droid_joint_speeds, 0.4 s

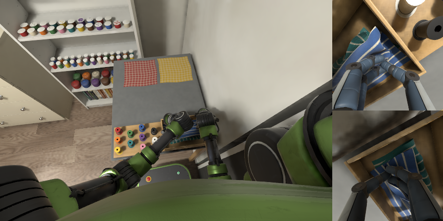R joints 5 -23 113 -18 -53 -156, 379 -278 48, 0 -4 -100, -92 40 -2, 0, tips 0 -3 142, 12 5 145, -12 7 143. L joints -55 9 83 -40 -94 -87, 384 -94 47, 0 0 -100, 77 64 0, 0, tips 0 -6 139, 12 -15 145, -12 -5 143. Torso joints 703. Base. Camera 93 -13 907, 43 -8 -90, -18 -98 0

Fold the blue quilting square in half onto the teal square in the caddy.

[0.02, 0.03, -0.04, 0.05, 0.02, -0.04, 1.00, 0.000, 0.000, 0.000, 0.000, 0.000, 0.000, 0.000, 0.000, 0.000, 0.05, 0.02, -0.05, 0.00, 0.06, -0.02, 1.00, 0.000, 0.000, 0.000, 0.000, 0.000, 0.000, 0.000, 0.000, 0.000, 0.000, 0.000, 0.000, 0.000]
